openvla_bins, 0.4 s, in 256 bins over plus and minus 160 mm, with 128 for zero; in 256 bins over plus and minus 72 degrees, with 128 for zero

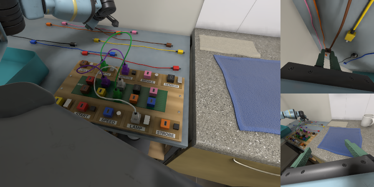R 446 79 137, -34 -47 81, 93 -32 21, 110. L -254 -342 646, -59 -3 80, -40 88 -26, 17. Base. Head 28 55. Camera 1258, 0 -57 -82

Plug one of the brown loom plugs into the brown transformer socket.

128 128 128 128 128 128 255 131 151 83 152 149 86 0 128 128 128 128 128
